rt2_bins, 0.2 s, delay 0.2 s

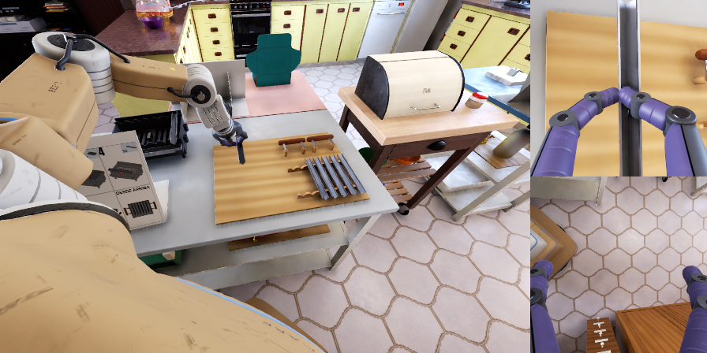R 247 -376 434, 42 11 -90, 64 -74 21, 126, tips 0 -74 146, 0 74 147. L 498 458 133, 48 21 -85, 70 -67 23, 0, tips 0 7 144, 0 -5 145. Base. Head 34 49. Camera 82 44 609, 54 37 -75, 56 -83 0

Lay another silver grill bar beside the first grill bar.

0 128 128 128 128 128 128 0 128 128 128 128 128 128 118 165 133 128 128 128 255 128 128 128 128 128 128 128 128 128 128 128
